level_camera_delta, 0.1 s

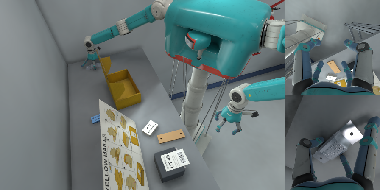R -442 876 1112, -9 100 2, 28 4 -96, 63, tips 0 -37 123, 95 0 110, 0 39 123, -94 0 110. L 351 733 431, -3 100 -5, 54 -3 -84, 79, tips 0 46 123, 46 0 123, 0 -46 123, -46 0 123. Base. Camera 891, -4 75 66, 100 6 0

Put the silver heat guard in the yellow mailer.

R500502501501500500478t500512500i502500499m500488500r499500499 L499500500500500500499t500500500i500500500m500500500r500500500 B500500500
